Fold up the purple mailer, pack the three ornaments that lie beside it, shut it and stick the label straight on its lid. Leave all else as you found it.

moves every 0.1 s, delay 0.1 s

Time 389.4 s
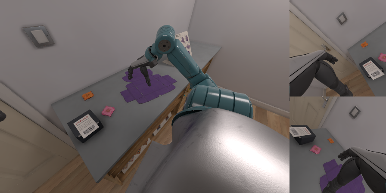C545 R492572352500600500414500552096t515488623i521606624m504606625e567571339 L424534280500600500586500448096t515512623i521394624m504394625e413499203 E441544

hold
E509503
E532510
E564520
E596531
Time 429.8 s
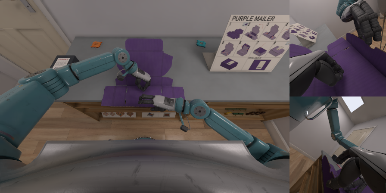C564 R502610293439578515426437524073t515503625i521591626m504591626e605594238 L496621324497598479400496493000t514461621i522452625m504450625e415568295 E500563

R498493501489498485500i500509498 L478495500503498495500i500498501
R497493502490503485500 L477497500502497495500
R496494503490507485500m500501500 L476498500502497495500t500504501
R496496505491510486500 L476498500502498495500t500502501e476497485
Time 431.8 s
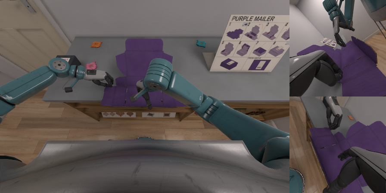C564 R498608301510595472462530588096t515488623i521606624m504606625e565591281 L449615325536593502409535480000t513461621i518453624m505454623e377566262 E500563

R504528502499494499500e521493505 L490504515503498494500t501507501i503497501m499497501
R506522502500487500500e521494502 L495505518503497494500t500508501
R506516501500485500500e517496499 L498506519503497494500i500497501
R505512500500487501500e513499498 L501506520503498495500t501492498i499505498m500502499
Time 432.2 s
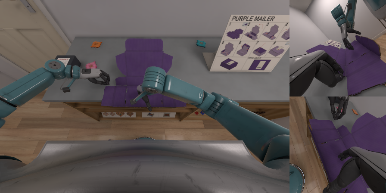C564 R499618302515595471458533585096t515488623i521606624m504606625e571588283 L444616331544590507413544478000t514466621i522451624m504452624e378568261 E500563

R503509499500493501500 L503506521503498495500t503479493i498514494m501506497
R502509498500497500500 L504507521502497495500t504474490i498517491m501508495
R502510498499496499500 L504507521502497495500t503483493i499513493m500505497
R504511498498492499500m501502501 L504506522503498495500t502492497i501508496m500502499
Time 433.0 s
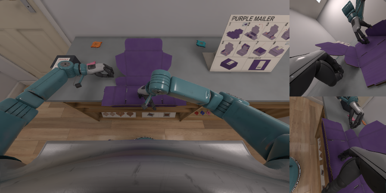C563 R502622303520596480435529571096t517486622i521606624m503604624e578586283 L447621349556581517422559477000t514462621i522452624m505453624e391577272 E500563

Rt498502500 L500501501500500500500t501493498i499506498m500502499
Rm502505502 Lt503479493i498515493m500507496
Rt498502501 Lt503474490i498517491m500508495
Rt498503501m503506502 Lt502483494i498511494m501505497
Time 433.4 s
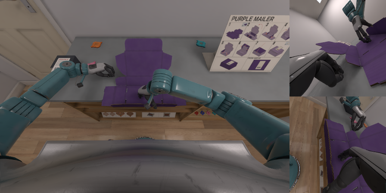C563 R503622304521596481433528568096t516489622i521606624m503604624e579586283 L448621350556581518423559477000t515464621i521453624m504452624e392578273 E500563

Rt498504501m503507501 Lt502493497i499506497m501501499
Rt498505500 Lt502502500i501502499m501499500
Rt499503500m503508500 L506502503t500510502i502497501m499497501
L520506509500499500500t500509502
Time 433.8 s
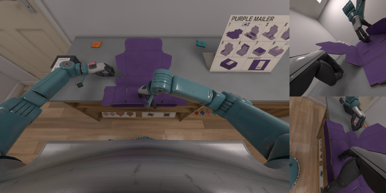C563 R503622304520596481433528569096t515491623i521606624m504604626e579586283 L448621350556581518423559477000t514460620i522453624m505453623e392578273 E500563

Rm503509500 L530508509
L531507500500500500500t501493498i499505498m500502499
Rm503509499 L520504491500503500500t503480493i498513494m501506497
Rt499500500m503510499 L501501485500506500500t503474490i498517491m501508496
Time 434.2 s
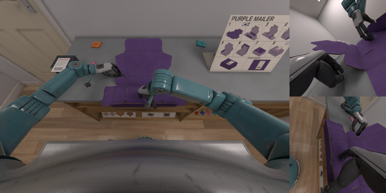C563 R503622304520596481433527569096t515493623i521606624m504604626e579586283 L458624352556581518423559476001t514467622i522451625m504451624e397581275 E500563

Rt501500500 L487498482500508500500t503482493i497512494
Rm503510499 L484497481500509500500t502492497i497506497m500502499
Rm503511499 L488496480499510501500t502500500i501502499m500499500e488493496
L496494478499510501500t501508502i502498501m500497502e487492496
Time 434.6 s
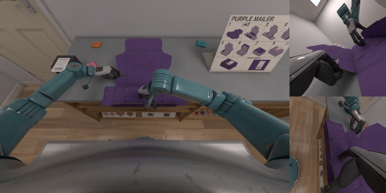C563 R503622304520596481433528569096t516492623i521606624m504605626e579586283 L456623345558581512421559484000t513459620i520453624m504454623e394580272 E500563

L503493477499510502500t500510502i501496501
Rt499500500m503512498 L509493478500509503500t500508502i500497501
L514493481500508504500t501500500i500501500m500500499
R501510497 L518495483500506504500t502486495i499509496m500504497
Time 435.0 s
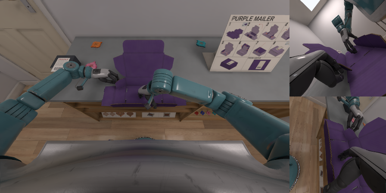C563 R503622304520596481433528569096t516492623i521606624m504605626e579586283 L456620336557582505418557494000t514466622i522451625m504451625e389577270 E500563

R501510497 L521497487502504504500t503475490i498517491m500508495
Rm503512499 L524499490504502504500t503477490
L526502495507500502500t502487495i498509495m501503499
L526505499509500501500t502496499i501505498m501499501
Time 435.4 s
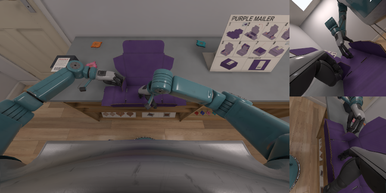C563 R503622304521596481433528569096t516492623i521606624m504606625e579586283 L465618328551586503414551502000t513459620i520454623m503455622e388576270 E500563

Rm502513499 L524508503509500500500t502504501i503500500m501497501
L520509507507500500500t501509502i503497502m500496502e511506506
L515510509504500500500i501497502
L511508510t500505502
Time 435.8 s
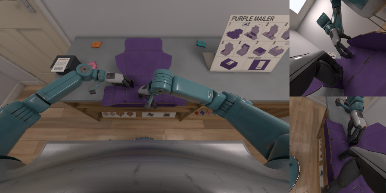C563 R503622304520596481433528569096t516492623i521606624m504606625e579586283 L475621329550585513414550508000t514463621i522452625m504453623e392579270 E500563

Rm503513498 L504504505t501492498i499507497m500501500
L492496498498500500500t503479493i497515493m500505497
L479491493494500500500t503474489i498517490m501508495
L467488493490500500500t503482492i497511493m501506496
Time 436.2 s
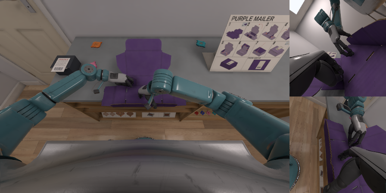C563 R503622304520596481433528569096t516492623i521606624m504606626e579586283 L476622331550585514414550508000t515462621i523455624m504453624e393580272 E500563

L459486497488500499500t502492497i497505497m500502499
L453482503490500498500t501500500i501502499m499500500e484484496
Rm503514497 L460484506494500497500t501508502i502498501m499497501e488486498
L479491505t500510503i501497502m499497502
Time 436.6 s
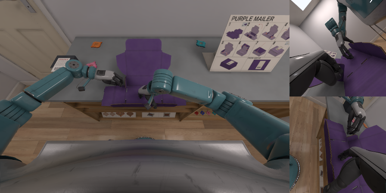C563 R503622304520596481433528569096t516492623i521606624m504606626e579586283 L463617328551586503414551502000t514458620i521453624m505453623e386574269 E500563

Lt500508502
L500501501t501500500i499501499m500501500
Lt502486495i498511495m501505497
Lt503475490i498517491m501508495
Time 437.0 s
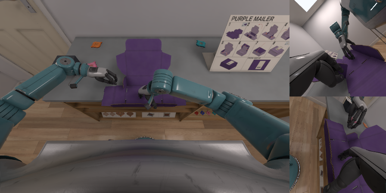C563 R503622304520596481433528569096t516492623i521606624m504606625e579586283 L455613330553585500415553500002t514467622i522451625m504450625e385573269 E500563

Rm502514498 Lt503477491m501507496
L499502501t503487495i498510495m500503498
L498502502t503495498i502505498m500501500
Lt502503500i504500500m499498501
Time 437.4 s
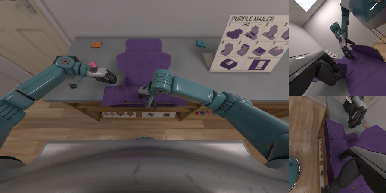C563 R503622304521596481433528569096t516492623i521606624m504606625e579586283 L455614330553585500415553500000t513460620i518453624m504454623e385573269 E500563

Lt501509502i503497502m500496502
hold
L500501501t501502501i500501500m500499500
Lt502487496i499510495m500505497
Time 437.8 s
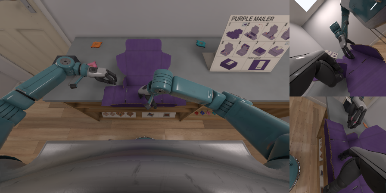C563 R503622304521596481433528569096t516492623i521606624m504606625e579586283 L455614330553585500415553500001t514466622i522450626m504450625e385573269 E500563

L496503495500500499500t503475490i498517491m501509495
L487507480500500497500t503477490i498514492
L478510467500500496500t503486494i498510495m501504498
L476511461500500495500t502495498i501506498m500501500
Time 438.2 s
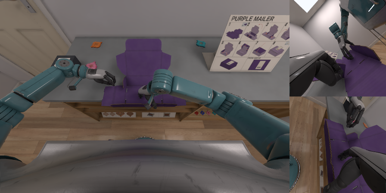C563 R503622304520596481433528569096t516492623i521606624m504606625e579586283 L453615326554584500416554500000t513459620i520454624m505454623e383573265 E500563

L480512459500501496500t501503501i502500500m499498501
L488512457499501497500t500509502i501496501m499496502e482488469
L495511455
L499511454t500504501i500499501m500499501
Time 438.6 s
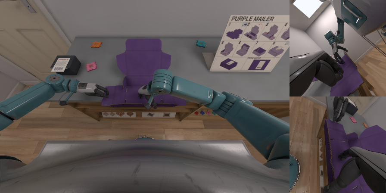C563 R503622304520596481433528569096t516492623i521606624m504606625e579586283 L445619309559581500419559500000t514463621i522452624m504452624e374570251 E500563

L505510458t502488497i499508497m500504498
Rm503514499 L516507469t503476491i498517492m501508495
L526505483t504476490i498516491m501508495
L531505497t503486494i499511494m501504498
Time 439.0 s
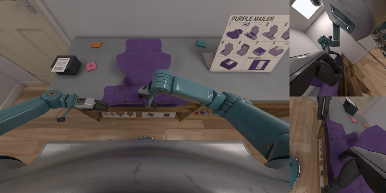C563 R503622304520596481433528569096t516492623i521606624m504606625e579586283 L446623293559581500419559500000t514462621i521454624m504453624e370565241 E500563

Rm503515498 L525504508t502495498i501506497m500501500
L508502517t502503501i503501500m500499501e507509512
Rm503515497 L495500523t501509502i504497502m499497502e504504513
L493499526500500501500
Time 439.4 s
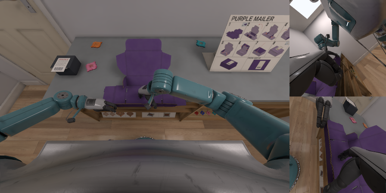C563 R503622304520596481433527569096t516492623i521606624m504606626e579586283 L457624293559581500419559500000t514460620i521453624m504453624e373570244 E500563

Rt500497500 L499498527500500502500t500504501i500499500m500499500
Rt500496500 L505498526500500504500t501488496i498509495m500504497
Rm503515496 L511499524500499504500t503476491i498516492m501508496
Rt500498500 L516499521499499505500t503476490i498515492m501507496
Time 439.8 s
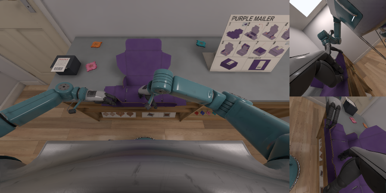C563 R503621304520596481433527569096t515491623i521606624m504606626e579586283 L456623302557582500418557501001t514467622i522451625m504451624e376572251 E500563

L520499517498500505500t503485494i500510495m500503498
L523499513497500504500t503494498i503506498m500500499
Rm502515497 L524501508495500502500t502502500i503500500m499498501
L525501502492500501500t501509502i504496502m500496502e512504516
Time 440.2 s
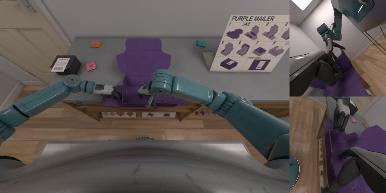C563 R503622304521596481433528569096t515487623i521606624m504606625e579586283 L464623310551586498414551499000t513460620i518453624m504454623e381575258 E500563

L524502497491500500500
L521502493492500500500t500503501i500499501m500498501
L518502489493500500500t502488496i499508496m500504498
L513502489t503476491i498515492m501508496
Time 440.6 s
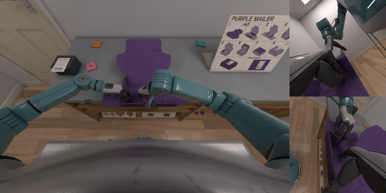C563 R503622304521596481433528569096t515487623i521606624m504607625e579586283 L473623310550586489414550494002t514468622i522450625m504451625e385578264 E500563

Rt500501500 L505501494500500500500t503476490i498515491m501508495
L492500506503500500500t503485494i499510495m500504498
L479499514506500500500t502494498i502506498m500501500
L467498513510500499500t502503501i503500500m500498501
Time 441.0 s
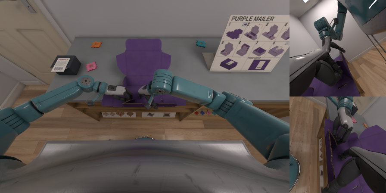C563 R503622304520596481433528569096t516488623i521606624m504607625e579586283 L476623307550586487413549493000t513460620i518453624m504454623e385578264 E500563

Rt499500500 L459494507511500499500t501509502i504497501m500496501
Rm502515498 L453488500509500498500i501496501m500497501e476480479
L459486496505500498500t500504501i500499501m500499501
L477492497t502488496i499508496m500504498
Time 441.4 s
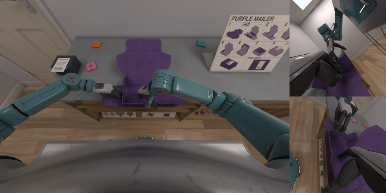C563 R503622304520596481433528569096t515488623i521606624m504607625e579586283 L460620310551586499414551500001t514466622i522450625m504451624e378573257 E500563

Rm503515498 L493498499t503476491i498517492m501508496
Lt503476490i498516491m501508495
Rt499501499 Lt503486495i499510495m500504498
Lt502495498i502506498m499501500
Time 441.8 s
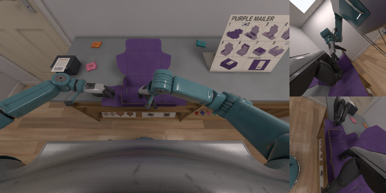C563 R503622304520596481433528569096t515488623i521606624m504606625e579586283 L454618309552585500415552500000t513460620i519453624m505454623e375569254 E500563

Rt500502500 Lt501503501i502500500m499498501
Lt500509502i501496502m500496502
Rt500503501 Lm500497501
Rt500504501 L496500499500498496500t500508502i500495502m500495502
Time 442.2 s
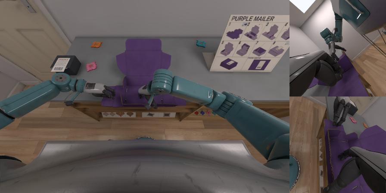C563 R503622304520596481433528569096t515489622i521606624m504606626e579586283 L454618309552585500415552500000t514463621i522452625m504452624e375569254 E500563

Rm503515497 L489500495501495489500t500512502i500484502m500486502
Rt500502500 L483500491501493485500t501519502i501475502m500476502
L482499490501493484500t501519501i500474500m500475500e498507473
L482499490501492483500i499483499e502512473
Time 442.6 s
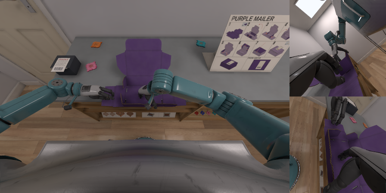C563 R503622304520596481433528569096t516491623i521606624m504607625e579586283 L451617307563578504422563496025t514477624i522436628m504438627e374570248 E500563

L482501490501492483500i499490498m500488499e505515472
L482503490502492484500e508517473
Rm502515497 L484505490502491484500e511519473
L485511488502489485500t500499500i499499499e515522471
